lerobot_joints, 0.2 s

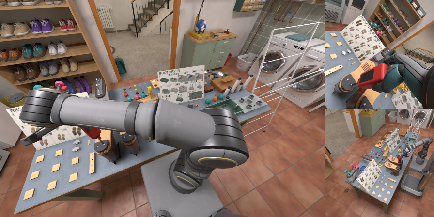R joints -41 -6 19 97 -27 63 53, 317 318 395, 0 1 -100, 97 23 1, 36, tips 3 14 103, 18 60 105, 6 65 105. Torso joints 574. Base. Head -22 50. Camera 10 130 742, 60 -24 -76, -37 -93 0
{"j1.pos": -40.5, "j2.pos": -5.8, "j3.pos": 18.5, "j4.pos": 97.3, "j5.pos": -27.0, "j6.pos": 63.1, "j7.pos": 53.5, "grip.pos": 45, "thumb_x.pos": 2.7, "thumb_y.pos": 13.8, "thumb_z.pos": 103.3, "index_x.pos": 18.3, "index_y.pos": 59.7, "index_z.pos": 104.8, "middle_x.pos": 5.7, "middle_y.pos": 65.0, "middle_z.pos": 105.1, "t1.pos": 573.5, "forward.pos": 0.0, "left.pos": 0.0, "turn_left.pos": 0.0, "pan.pos": -21.9, "tilt.pos": 50.0}

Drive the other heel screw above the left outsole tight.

{"j1.pos": -40.4, "j2.pos": -5.9, "j3.pos": 17.9, "j4.pos": 97.0, "j5.pos": -25.3, "j6.pos": 62.7, "j7.pos": 50.2, "grip.pos": 26, "thumb_x.pos": 24.4, "thumb_y.pos": 43.9, "thumb_z.pos": 95.0, "index_x.pos": 16.6, "index_y.pos": 48.5, "index_z.pos": 102.4, "middle_x.pos": 3.9, "middle_y.pos": 51.5, "middle_z.pos": 101.5, "t1.pos": 573.2, "forward.pos": 0.0, "left.pos": -0.1, "turn_left.pos": 0.0, "pan.pos": -21.9, "tilt.pos": 49.9}
